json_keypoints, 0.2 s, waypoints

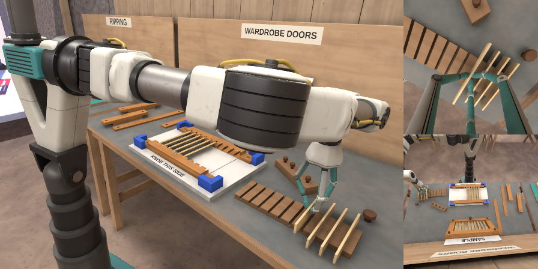R 305 -644 60, 0 0 -100, -19 -98 0, 6, tips 0 -10 200, 8 5 199, -7 5 200. Base. Camera -351 -692 549, 77 47 -42, 53 -85 0
{"arm": {"points": [304.8, -644.0, 179.6, 307.5, -631.1, 59.6, 302.5, -656.3, 59.5], "thumb": [0.0, -10.2, 200.0], "index": [7.5, 4.7, 199.4], "middle": [-7.5, 4.7, 199.7]}, "base": [0.0, 0.0, 0.000]}

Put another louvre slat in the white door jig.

{"arm": {"points": [312.7, -612.6, 219.1, 316.8, -592.7, 100.4, 312.7, -612.2, 98.7], "thumb": [0.0, -4.2, 198.0], "index": [5.1, 0.2, 197.9], "middle": [-4.7, -0.5, 198.0]}, "base": [0.3, 0.5, 0.000]}
